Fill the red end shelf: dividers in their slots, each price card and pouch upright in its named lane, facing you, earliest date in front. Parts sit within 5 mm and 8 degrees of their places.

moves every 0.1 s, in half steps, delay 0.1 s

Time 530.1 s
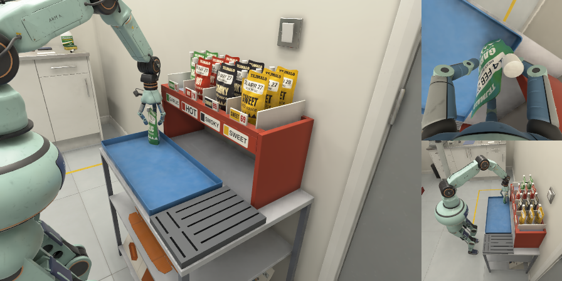C527 R437618534500600500585500553051t500466647i529517647m471517647e413494476

Rt500505500i495498500
Rt500505500i496497500m505497500
Rt500505500i496497500m505497500
Rt500505500i496497500m505497500
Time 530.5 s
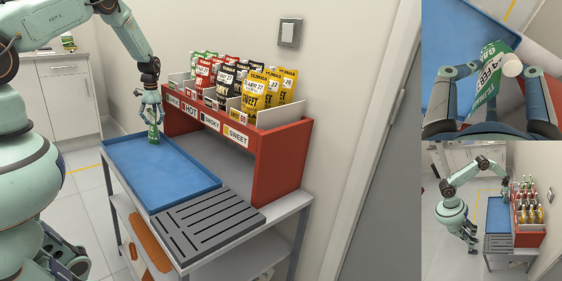C527 R437618534500600500585500553039t500472647i524514647m476514647e413494476

Rt500505500i495497500m506497500
Rt500506499i495497499m506497499
Rt500506499i494497499m507496499
Rt500506499i494496499m507496498
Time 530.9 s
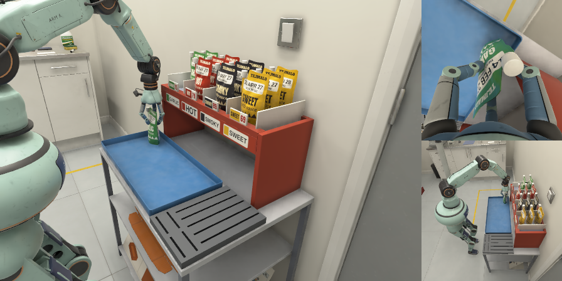C527 R437618534500600500585500553033t500476647i522513647m479512648e413494476

Rt500506499i494496499
Rt500506499i494496499m503499498
Rt500501499i494496499m502499499
Ri493496499
Rt500505498i494496497m508496497
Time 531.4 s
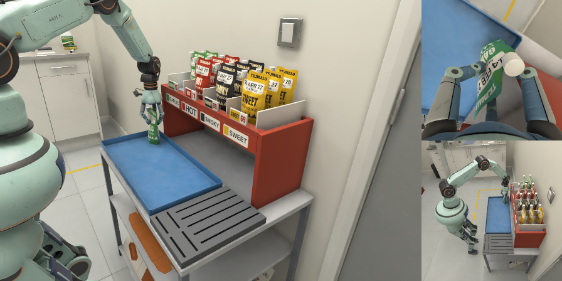C527 R437618534500600500585500553029t500478648i518511648m479512648e413494476

Rt500510497i491494495m512493495
Rt500513495i488492493m515492493
hold
R500490500
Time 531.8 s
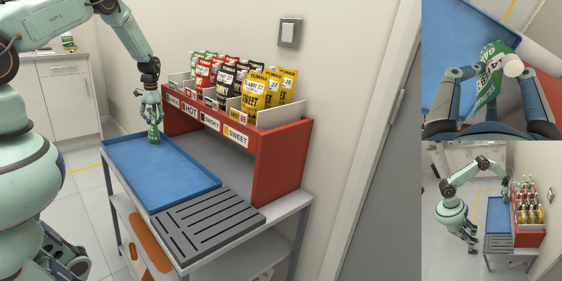C527 R437618533500600500585500553023t500480647i516509647m482510647e413494476

R500474500m511494495
R500454498
R501434494
R503416486
